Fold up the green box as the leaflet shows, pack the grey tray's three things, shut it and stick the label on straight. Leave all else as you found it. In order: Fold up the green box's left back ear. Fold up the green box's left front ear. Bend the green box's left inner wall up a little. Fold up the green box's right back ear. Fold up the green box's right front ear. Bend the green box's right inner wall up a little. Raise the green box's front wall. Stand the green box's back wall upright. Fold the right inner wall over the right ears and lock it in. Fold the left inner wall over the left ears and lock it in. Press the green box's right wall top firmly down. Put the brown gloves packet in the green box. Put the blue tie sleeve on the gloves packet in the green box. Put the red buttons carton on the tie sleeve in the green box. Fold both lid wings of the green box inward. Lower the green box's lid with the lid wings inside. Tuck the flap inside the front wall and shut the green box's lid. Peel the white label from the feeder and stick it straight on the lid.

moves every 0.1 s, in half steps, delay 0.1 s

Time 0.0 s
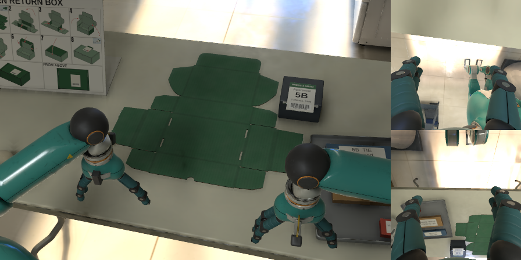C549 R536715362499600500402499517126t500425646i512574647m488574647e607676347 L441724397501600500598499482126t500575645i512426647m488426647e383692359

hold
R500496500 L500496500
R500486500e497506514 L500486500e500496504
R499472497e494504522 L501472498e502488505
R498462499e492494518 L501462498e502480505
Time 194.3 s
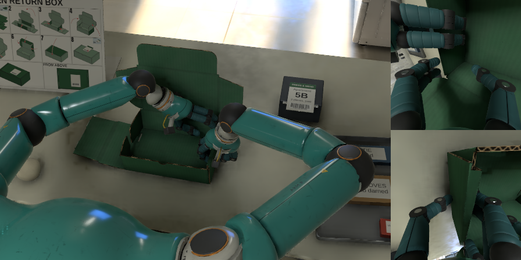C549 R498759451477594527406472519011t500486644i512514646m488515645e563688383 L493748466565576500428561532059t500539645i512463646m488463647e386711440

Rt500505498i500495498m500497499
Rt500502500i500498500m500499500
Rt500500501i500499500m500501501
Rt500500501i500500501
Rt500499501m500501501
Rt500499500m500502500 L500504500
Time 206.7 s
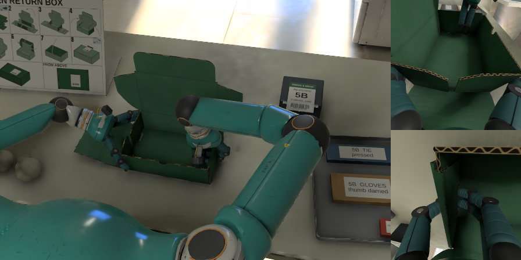C549 R497760450521597515404518520006t500487645i512510646m488510645e545684400 L446757465589542482480501402126t500598629i512399629m488402632e342720424

hold
R499504502501498510500i500497499 L500504496
R499502502505498519500 L496504495
R499500502506500522500 L494502499t500498501i500503502m500502501
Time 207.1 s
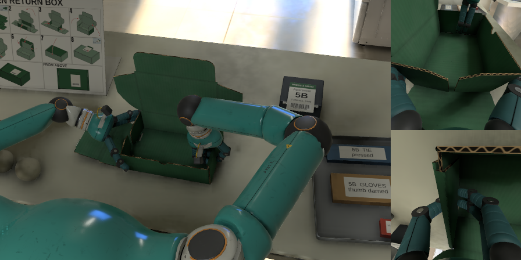C549 R497760450517597515403513520005t500487645i512511646m488509645e546684399 L446757465589542482480501402126t500598629i512399629m488402632e342720424

R500498500506500522500 L494502499t500498501
R500496500505500524500 L494502499i500502502
R500496500507500525500 Lt500498502i500503502m500502501
R500496500508500523500
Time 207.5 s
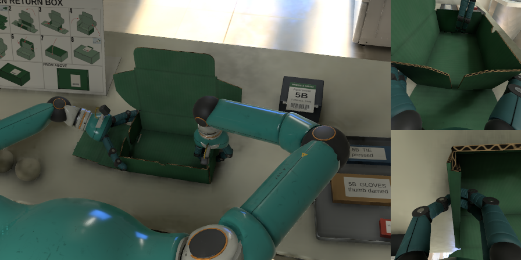C549 R497759451500598520402496521005t500489645i512511646m488511645e553686393 L445757465589542481479500402126t500596630i512399630m488405633e341720423

R500494500507498520500t500509496m500494498 Li500504504
R500496500504498514500 Li500503502
hold
Li500505504
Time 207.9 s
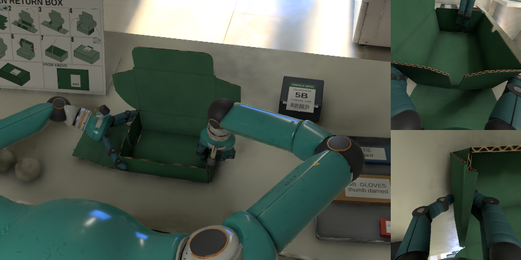C549 R498759450489597523403484520005t500489644i512512647m488512646e559687387 L444757465589542481479500402126t500596630i512399630m488406634e341720423

Lt500497502i500504503m500502501
Lt500498501i500503502m500501500
Rm500493497 Lt500499500i500502501
L502504497t500501499i500499499m500498499
Lt500502498i500497498m500497498
Lt500502499m500497499
Lt500502499i500501500m500504502
Li500501500m500512508
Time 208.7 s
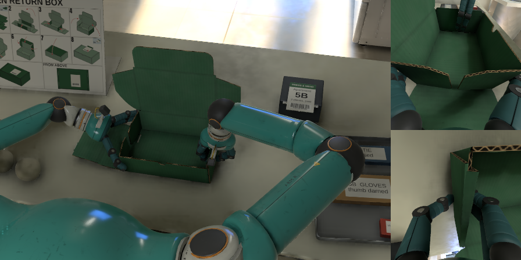C549 R498759450488597523403484520005t500489644i512512647m488511646e559687387 L445757465589542481479500402126t500598629i512398629m488404633e341720423

Rt500508497m500492496 L502502497i500500501m500511507
Lt500499501i500500501m500498499
Lt500495504i500505504m500499499
Li500509506
L502502497500504500500t500496502m500503501
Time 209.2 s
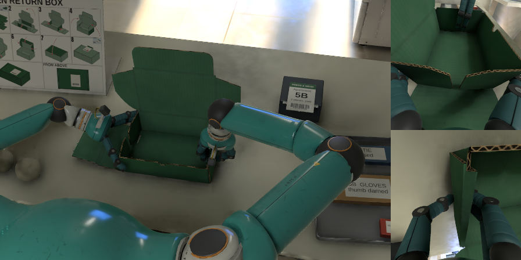C549 R498759450488597523403484520005t500489644i512511647m488511646e559687387 L445757465589542481479500402126t500598629i512398629m488407635e341720423

Lt500498501i500506504
hold
Li500504503
hold
L502504497
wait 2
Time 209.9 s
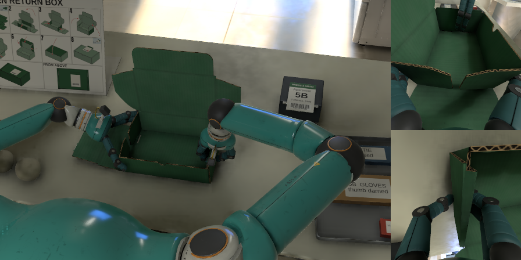C549 R498759450488597523403484520005t500489644i512511647m488511646e559687387 L445757465589542481479500402126t500597629i512401631m488408635e342720423

hold
Lm500502502
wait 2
L497502496t500499501i500502502m500501501
L493502496t500499500i500500501m500500499
L490502497t500500499i500500501
Rt500507498i500497500m500491496 L491500500t500501500i500501501
Lt500501500
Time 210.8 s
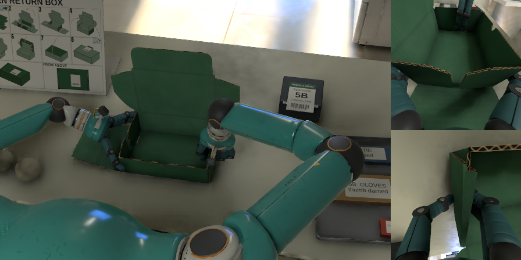C549 R497759450488597523403484520005t500490644i512511647m488512646e559687387 L443758465589542480478500402126t500597629i512399630m488408635e341720423

L497500501i500502501
L498500499500498500500
Lt500496503i500499499m500504503
Lt500489510m500512509
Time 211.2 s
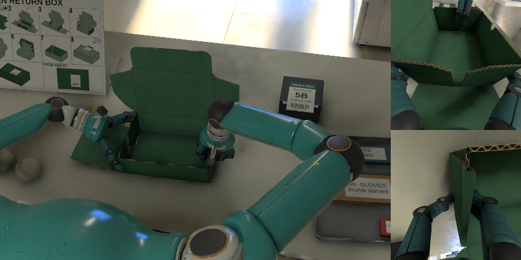C549 R497759451488597523403484519005t500490645i512512648m488512646e559687387 L443758465589542481478500402126t500598629i512401631m488409635e340720422

Lt500489509m500511508
L502500501t500498501i500504503m500502501
Lt500490505i500511508m500510504
L502502501500500500500t500480509i500519512m500519507
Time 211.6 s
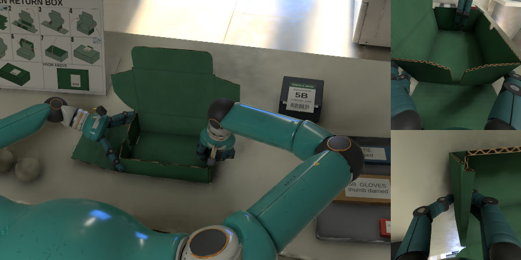C549 R498759451489597523403484520005t500489645i512511647m488512646e559687387 L442757465589542481478500402126t500594633i512400630m488410637e340720422

Lt500476511i500519511m500523509
Lt500475511i500518509m500523509
Lt500475511i500514506m500525510
Lm500526510
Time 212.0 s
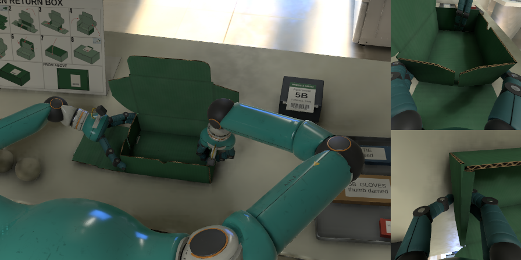C549 R498759450489597523403484520005t500489645i512511647m488512646e559687387 L442757465589542480478500402126t500588636i512412638m488416639e340720422

Li500511505
L504504497i500510504
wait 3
Li500508504m500527509
hold
hold
R497500501t500513493i500491496m500486492
R497502501t500522487i500484492m500479488
Rt500525485i500482491m500477487
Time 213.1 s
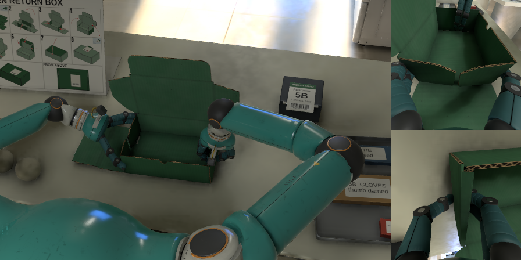C549 R498759450489597523403484520005t500489645i512511647m488511645e559687387 L442757465588542480478500402126t500588636i512414638m488416640e340720423

R497502501t500525486 Li500507503m500528509
Ri500483492m500477487
R497502501 Lt500481508i500505502m500521508
L503502499t500494503i500502501m500507503
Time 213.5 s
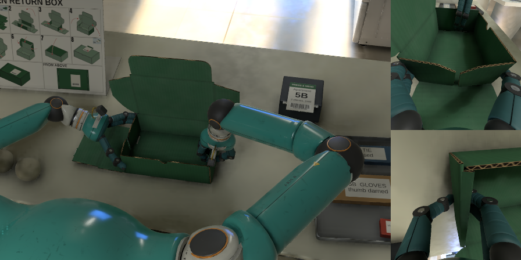C549 R498759451489597523403484520003t500490644i512510647m488511645e559687387 L442757465588542480478500402126t500588636i512414638m488416640e340720423

Lt500501500i500499500m500499500
L503500499t500502499i500498499m500498499
L498498499t500503498i500496498m500497498
L485488503t500503497i500495498m500496497e488484500
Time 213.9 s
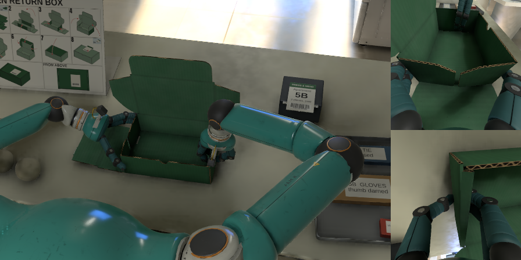C549 R498760451489597523403484520003t500490644i512510647m488511645e559687387 L443757465588542480478500402126t500591635i512413637m488414639e340720423

L467476506t500510491i500487492m500485490
L450468511t500509492m500486491
L441464511i500491494m500489493
L434458507
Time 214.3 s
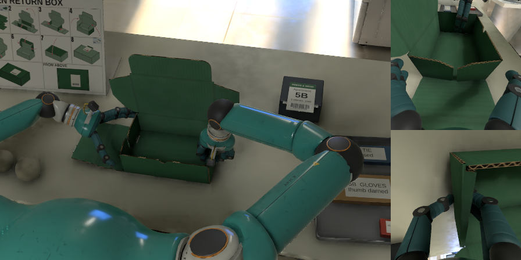C549 R497759451488597523403484519003t500490644i512510647m488511645e559687387 L436753466589542481479500402126t500599628i512402631m488403632e336715421

L429454499m500497498
L427448496
L430448493t500501500
L457468494e476468486
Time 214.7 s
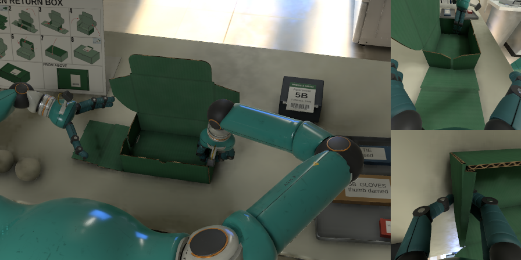C549 R497759451488597523403484520003t500490644i512510647m488511645e559687387 L420742467589542481479500402126t500601626i512398629m488398629e327708416

Rt500524487m500476486
L500500500
hold
hold
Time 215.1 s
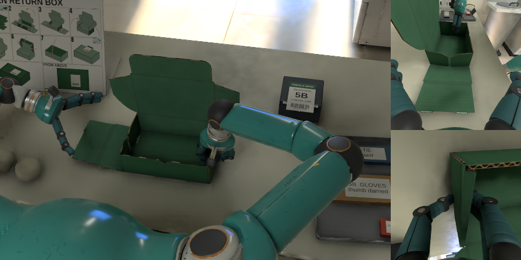C549 R497759451488597523403484520003t500490644i512510647m488511645e559687387 L415738466589542481479500402126t500602626i512398629m488398629e323703414

hold
Lt500498501i500501501m500501501
Lt500492507i500507506m500508506
Lt500483514i500517513m500518513
Lt500477517i500524516m500524516
Lt500480514i500522513m500521513
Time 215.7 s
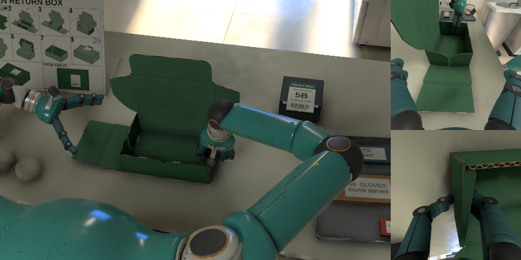C549 R497759451488597523403484520003t500490644i512510647m488511645e559687387 L415738466589542481479500402126t500592635i512407637m488408637e323703414

Lt500487508
Lm500507503
hold
hold
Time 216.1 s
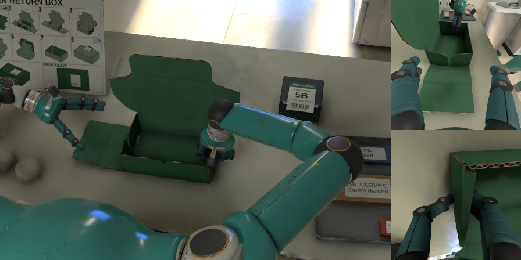C549 R497759451488597523403484520003t500490644i512510647m488511645e559687387 L415738466589542481479500402126t500576645i512425647m488425647e323703414

L510492499523516504500t500491500i500509500m500509500
Rt500523487m500475485 L522484498549534507500t500488500i500513500m500512500
L526480499558540507500m500511500
L524480498558538507500t500492499i500510499m500510499
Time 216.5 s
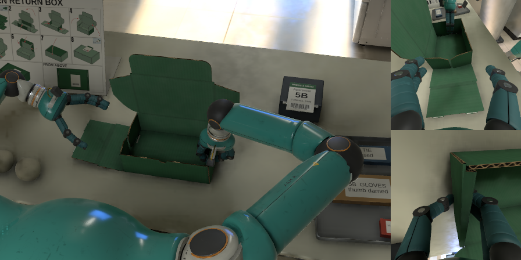C549 R497759451488597523403484520003t500490644i512510647m488510645e559687387 L418736465584550477462522410113t500566646i512436647m488436647e325703417

L525480496557538509500t500493500i500511500m500511500
L526480494559540510500t500494500i500511500m500511500e516478520
L530478496564542509500t500494500i500512500m500512500e516474520
L532478495569544509500t500493500i500511500m500511500
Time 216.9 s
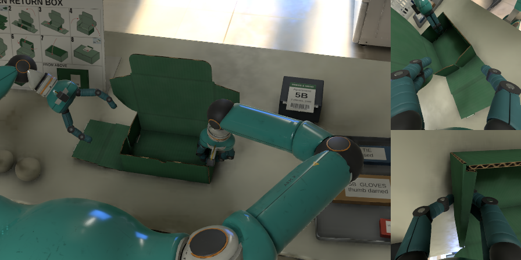C549 R497759451488597523403484520003t500490644i512510647m488510645e559687387 L423732465573566480437553443093t500558646i512448647m488448647e329700422

L535480495566544509500t500493500i500512500m500511500
L537480496561542509500t500492500i500505500m500505500
L540484495553536507500t500491500i500505500m500505500
L541490496545530505500t500491500i500504500m500504500
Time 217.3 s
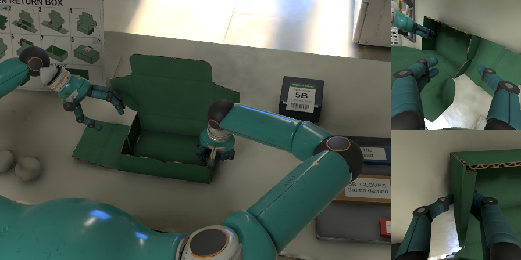C549 R497760451488597523403484520003t500490644i512510647m488510645e559687387 L431728464563578493422563497074t500549646i512459647m488458647e333696426

L542494498535524503500t500491500
L544496499528520504500t500495499i500507499m500507499
Rt500523488 L546500500520512502500t500498500i500501500m500501500
L550504501510506499500t500494499i500504499m500505499
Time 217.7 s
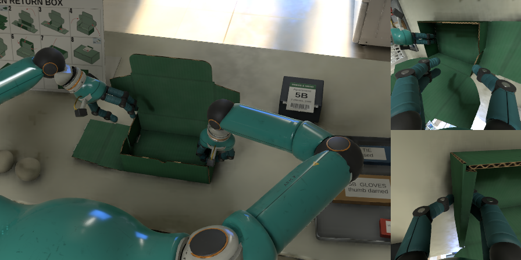C549 R497759451488597523403484520003t500490644i512510647m488510645e559687387 L441727464560580502422557526059t500540646i512464646m488464646e339697430

L564510501t500499500i500498500m500498500
L578514505
L585514504501500498500
L585516504
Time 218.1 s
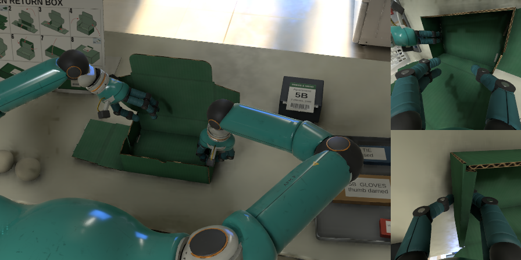C549 R497759451489597523403484520003t500490644i512510647m488510645e559687388 L456729465560580503423557529058t500538645i512463646m488463646e351700436

L585518504499500497500e573510521
L585520504
L581526502500500496500
L575532501500500496500
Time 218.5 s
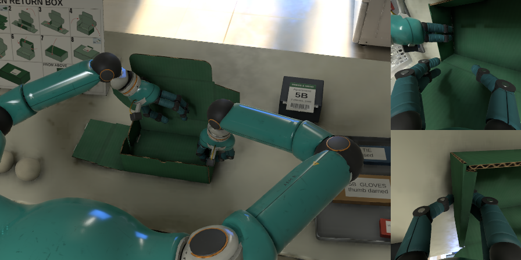C549 R497759451488597523403484520003t500490644i512510647m488510645e559687387 L475733466561579503424558529059t500539645i512463646m488463646e368703441

L567538499500502496500
Rm500474484 L561540498500502496500
L546544496499500497500
L528540495
